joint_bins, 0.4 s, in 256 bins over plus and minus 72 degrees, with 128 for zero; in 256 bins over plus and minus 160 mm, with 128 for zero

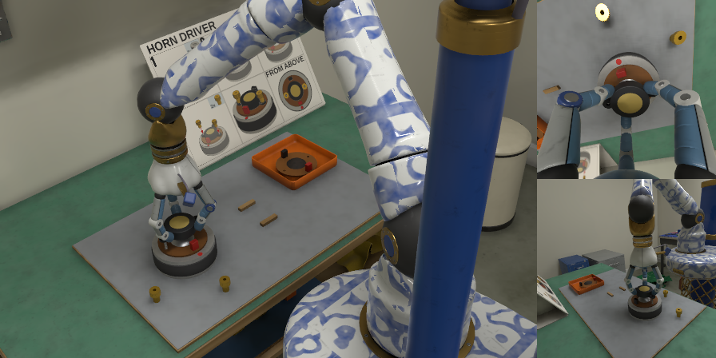R joints 24 42 48 104 -39 53 0, 511 90 94, 0 0 -100, 74 67 0, 51, tips 0 -28 146, 32 18 146, -32 18 146. Torso joints 526. Base. Camera -289 537 834, 63 -51 -59, -66 -75 -5

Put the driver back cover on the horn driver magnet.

127 130 126 129 126 125 129 65 128 128 128 128 128 128 128 128 128 128 128 128 128
